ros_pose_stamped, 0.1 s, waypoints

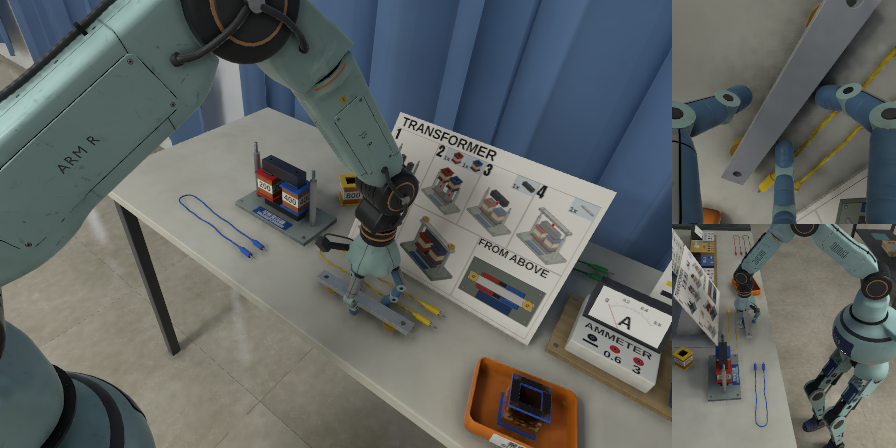R 410 -289 826, -4 2 -100, 96 -29 -4, 58, tips 0 -37 147, 32 19 146, -32 19 147. Base. Camera -102 -390 1423, 73 24 -63, 36 -93 5
pose: {position: {x: 0.4098, y: -0.2895, z: 0.8257}, orientation: {x: -0.802, y: -0.597, z: 0.011, w: 0.018}}
gripper: {position: 0.0585}
thumb: {thumb_x: 0.0000, thumb_y: -0.0373, thumb_z: 0.1468}
index: {index_x: 0.0320, index_y: 0.0186, index_z: 0.1462}
middle: {middle_x: -0.0321, middle_y: 0.0190, middle_z: 0.1467}
base: {forward: 0.0000, left: 0.0000, turn_left: 0.000}

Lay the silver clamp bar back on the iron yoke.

pose: {position: {x: 0.4097, y: -0.2895, z: 0.8257}, orientation: {x: -0.802, y: -0.597, z: 0.012, w: 0.017}}
gripper: {position: 0.0532}
thumb: {thumb_x: 0.0000, thumb_y: -0.0313, thumb_z: 0.1469}
index: {index_x: 0.0270, index_y: 0.0155, index_z: 0.1468}
middle: {middle_x: -0.0271, middle_y: 0.0160, middle_z: 0.1468}
base: {forward: -0.0006, left: 0.0000, turn_left: 0.000}
